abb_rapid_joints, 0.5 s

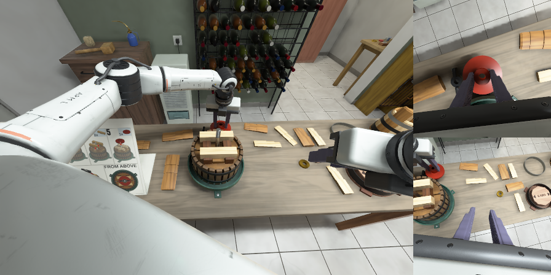R joints 87 44 -68 138 -109 101 80, 413 -135 291, 52 8 -85, 14 -99 0, 35. L joints 83 24 -98 64 -101 72 62, 620 183 79, 18 6 -98, 30 -95 0, 39. Torso joints 391. Base. Camera 141 33 575, 58 27 -76, 43 -91 0
T_ROB_R: MoveAbsJ [87.5,44.4,-68.5,138.3,-108.7,100.7,80.0], vmax, fine, tool0;
T_ROB_R: g_MoveTo 35.3;
T_ROB_L: MoveAbsJ [83.2,23.5,-98.0,64.4,-101.0,72.2,61.6], vmax, fine, tool0;
T_ROB_L: g_MoveTo 38.9;
Set_torso [390.6];
Set_base [0.0,0.0,0.0];

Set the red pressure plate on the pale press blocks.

T_ROB_R: MoveAbsJ [87.4,44.4,-68.5,138.5,-108.7,100.7,80.1], vmax, fine, tool0;
T_ROB_L: MoveAbsJ [94.2,28.7,-93.1,75.0,-95.1,83.6,54.3], vmax, fine, tool0;
T_ROB_L: g_MoveTo 28.9;
